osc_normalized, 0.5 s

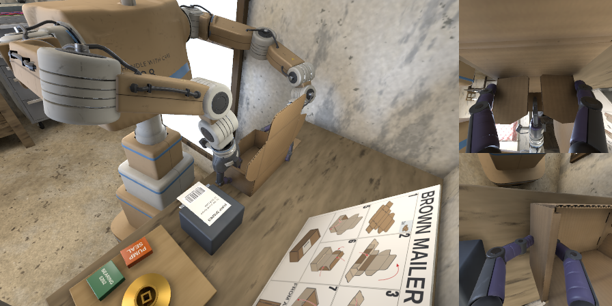R 437 -100 871, 6 30 -95, 18 93 30, 4, tips 0 -9 143, 0 11 144. L 487 110 865, -15 -74 -66, 98 -20 0, 126, tips 0 75 146, 0 -75 146. Base. Camera 616 -514 1357, -32 69 -65, 88 47 7

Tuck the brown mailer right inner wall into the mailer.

[0.005, 0.014, -0.029, -0.308, 0.069, 0.003, 1.00, 0.000, -0.028, 0.014, 0.000, 0.038, 0.019, 0.000, 0.009, -0.001, 0.000, 0.000, 0.000, -0.87, 0.000, 0.007, 0.000, 0.000, 0.000, 0.000, 0.000, 0.000, 0.000]
